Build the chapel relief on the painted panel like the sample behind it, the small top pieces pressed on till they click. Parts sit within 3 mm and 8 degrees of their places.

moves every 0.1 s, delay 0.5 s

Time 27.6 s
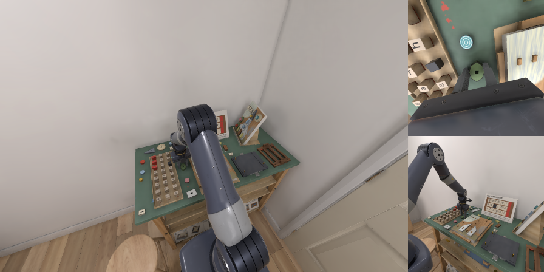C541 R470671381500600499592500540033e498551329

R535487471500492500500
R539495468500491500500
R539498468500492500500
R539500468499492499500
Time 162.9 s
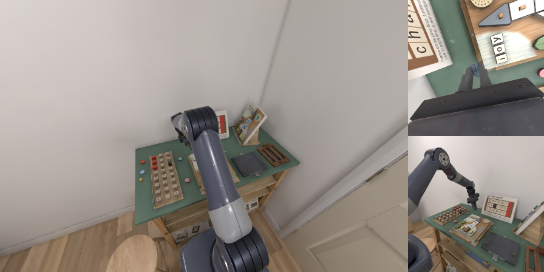C541 R483655406523597507529500404017e501556335

R515499489500518500500
R515500489500518500500
R514499490500518500500
R514499490500518500500
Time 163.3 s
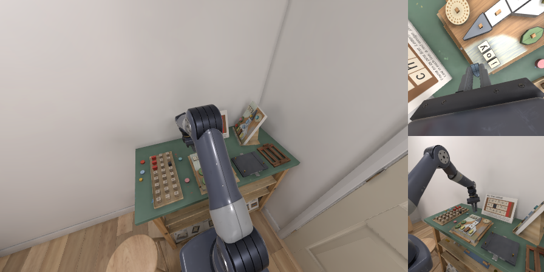C541 R490655402524597501502500400017e504554334

R515499489500519500500
R514499489500518500500
R514499490500518500500
R514500490500518500500
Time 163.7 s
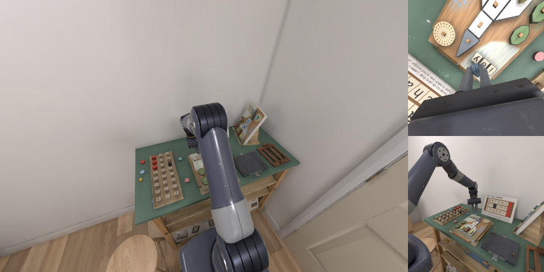C541 R496655397523597494474500404017e507552334

R514500490500518500500
R512499491500518500500
R511499491500518500500
R511500491500518500500
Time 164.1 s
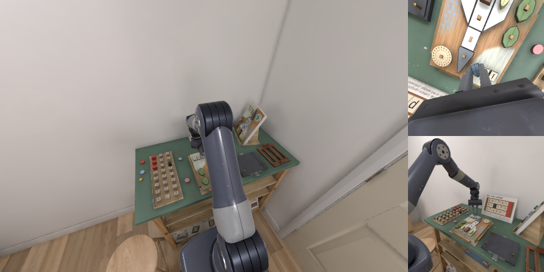C541 R502655393520597488448500415017e511550333

R510500493500518500500
R509501493500518500500
R510503492500515500500
R514506490500511500500
